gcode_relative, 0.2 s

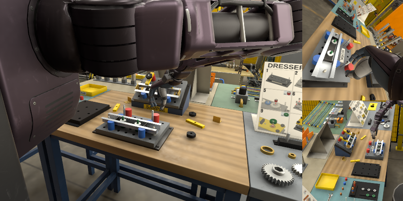R 446 -191 117, 1 2 -100, 62 78 2, 26, tips 13 20 104, 20 59 105, 6 58 106, -8 34 52, -18 33 46. Base. Camera -182 -252 366, 93 13 -34, 14 -99 2

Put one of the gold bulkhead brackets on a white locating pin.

G91 G1 X22.3 Y-38.1 Z-7.8 A-0.2 B0.1 C-12.9 S26.6
M100 (little) 0.6 -1.0 0.7
